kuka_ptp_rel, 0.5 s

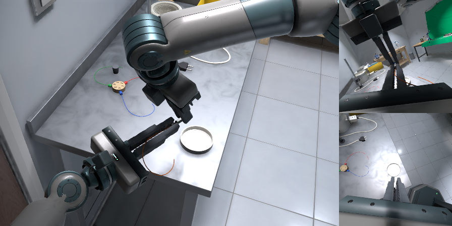R joints 109 8 -106 88 -83 100 -31, 630 -64 167, 12 -41 -90, -96 -27 0, 10. L joints 50 40 -61 109 121 -18 107, 619 -28 154, 28 -96 0, -93 -27 -24, 7. Torso joints 637. Camera 173 229 717, 61 -34 -71, -44 -90 6

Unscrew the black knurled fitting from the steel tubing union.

R: GRIP(0.0)
L: PTP_REL {A1 3.05, A2 1.10, A3 -4.49, A4 0.35, A5 7.83, A6 2.95, A7 17.09}
L: GRIP(0.1)
